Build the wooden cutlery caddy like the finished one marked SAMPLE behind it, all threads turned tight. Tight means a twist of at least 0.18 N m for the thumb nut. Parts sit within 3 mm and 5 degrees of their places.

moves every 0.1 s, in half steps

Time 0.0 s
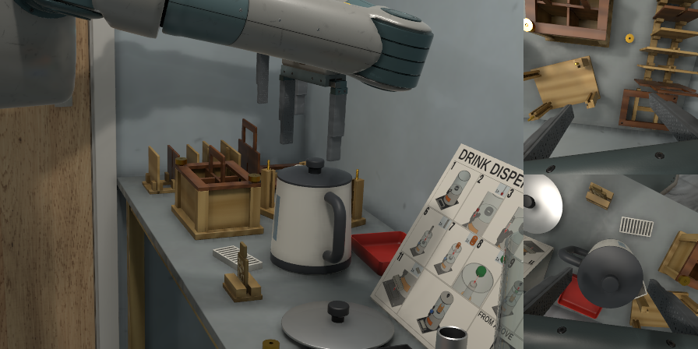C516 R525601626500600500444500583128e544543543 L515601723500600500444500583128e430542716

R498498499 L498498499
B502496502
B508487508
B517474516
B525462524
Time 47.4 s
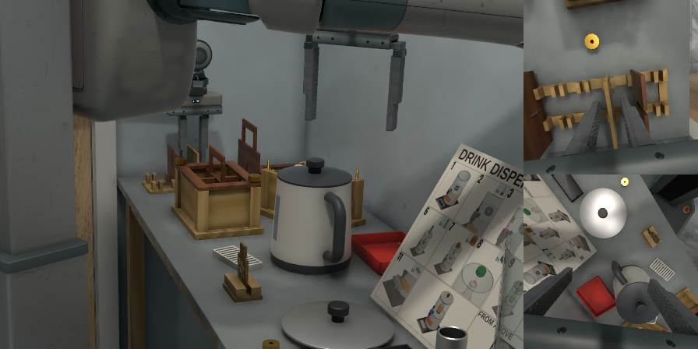C516 R539581592500600500410500544128e595528531 L465642746500600500405500468033e390559708

hold
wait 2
L500494497
L500478497
L501456498
L502436497
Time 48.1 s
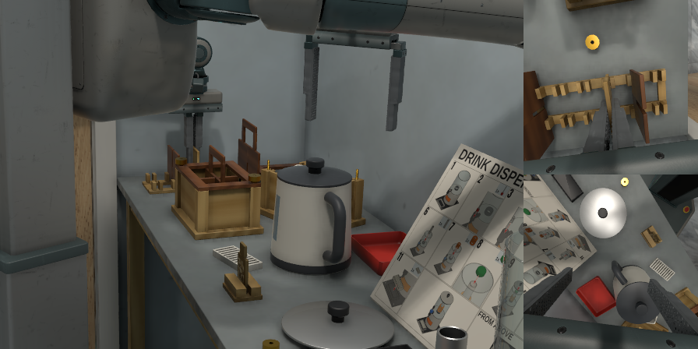C516 R539581592500600500410500544128e595528531 L465640746500600500405500468005e389558708

L506426495500502500500
L516426484500510500500
L529428477500522500500
L546432464500534500500
L561436453500544500500
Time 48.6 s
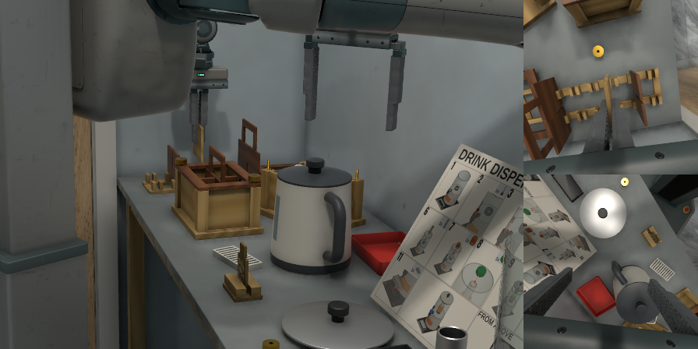C516 R539580592500600500410500544128e595528531 L469625743500600500403500478005e390553710

L579440438500554500500e561486511
L593444429500562500500e578488512
L604446420499572502500e592488509
L611446417500578500500e601490506
L613448414500580500500e609488502
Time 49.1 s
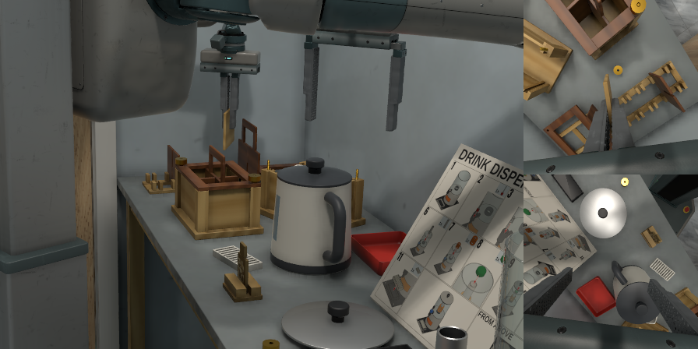C516 R539581592500600500410500544128e595528531 L486615731500600500402500518005e405550712

L613448414500578500500
L604456420498570499500
L596464428498562499500
L579480438498548499500
L567494447500538500500
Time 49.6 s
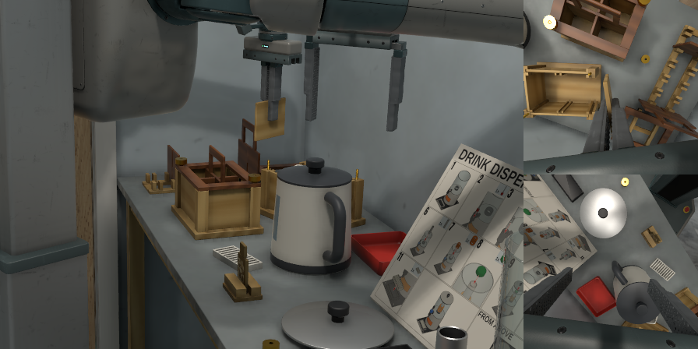C516 R539581592500600500410500544128e595528531 L511605713500600499427500568005e426548711

L552512458501528498500
L541524468501522498500
L525534479
L514536488
L503528495
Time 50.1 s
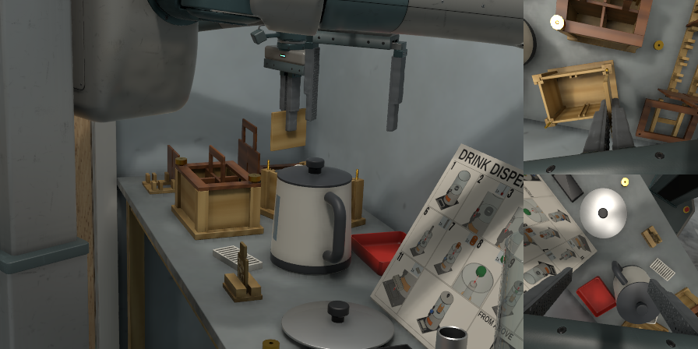C516 R539581591500600500410500544128e595528531 L519610707500600500438500578005e434551708

hold
L498504499
L498500499
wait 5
L497498500
hold
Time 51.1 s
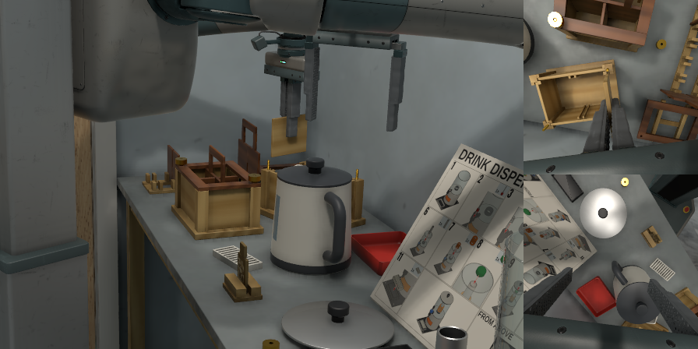C516 R539581592500600500410500544128e595528531 L519613706500600500437500578005e434552708

hold
L496500499
L496504499
L497508500
L498510499
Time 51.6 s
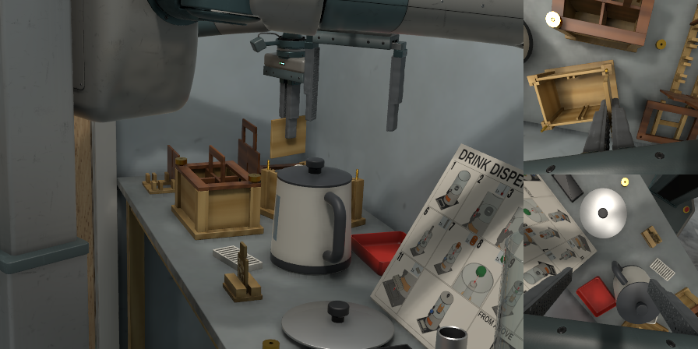C516 R539581592500600500410500544128e595528531 L519614707500600500437500578005e434552708

L498512499
L498512499
L498512499
L498512499
L498512496
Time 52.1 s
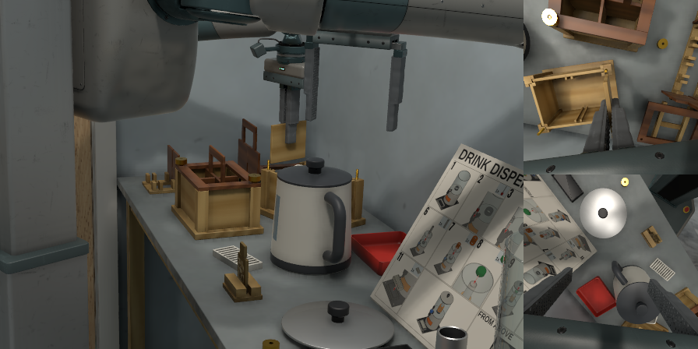C516 R539581592500600500410500544128e595528531 L519617707500600500437500578005e434554707

L498512496
L500512497
L498510499
L498510499
L498508499
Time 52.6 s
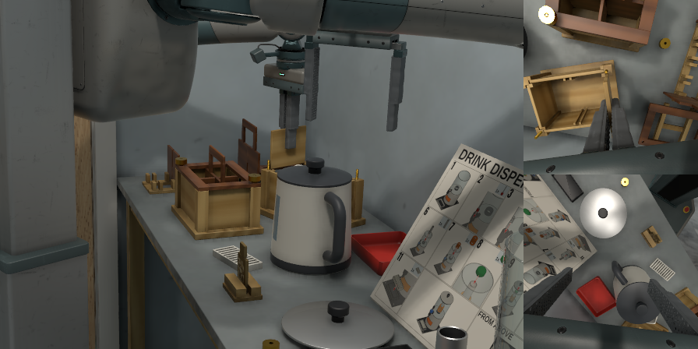C516 R539581592500600500410500544128e595528531 L519620707500600500437500578005e434555707

L498508499
hold
L498502499
hold
hold
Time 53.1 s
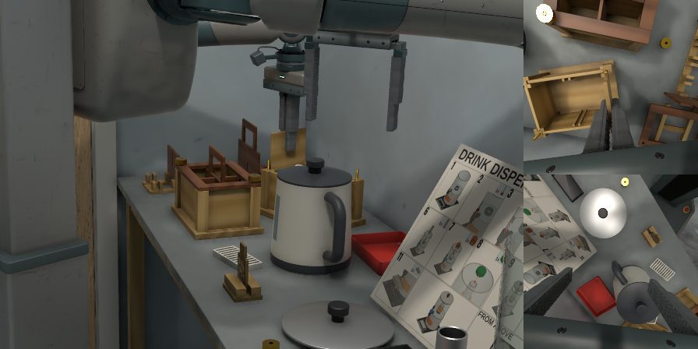C516 R539581592500600500410500544128e595528531 L519621707500600500437500578005e434556707

L498516499e507502497
L498536499
L498560499
L498570499
L498574499
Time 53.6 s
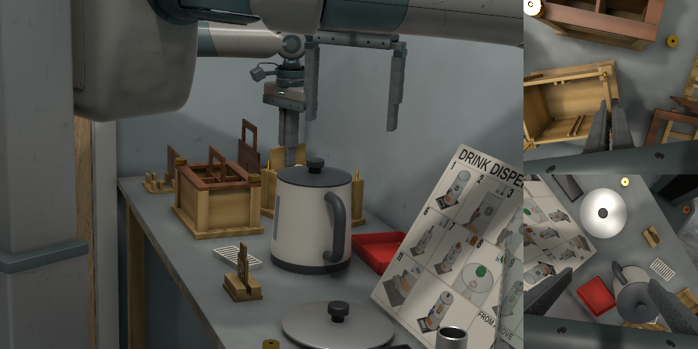C516 R539581592500600500410500544128e595528531 L519631707500600499437500578005e434559705

L497570500
L497556500
L497540500
hold
L497508500
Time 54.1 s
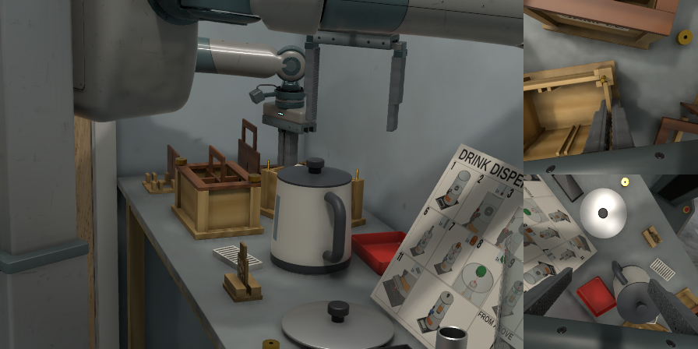C516 R539581591500600500410500544128e595528531 L519641707500600500438500578005e434564703

hold
hold
L498498499500500500529
hold
hold
hold
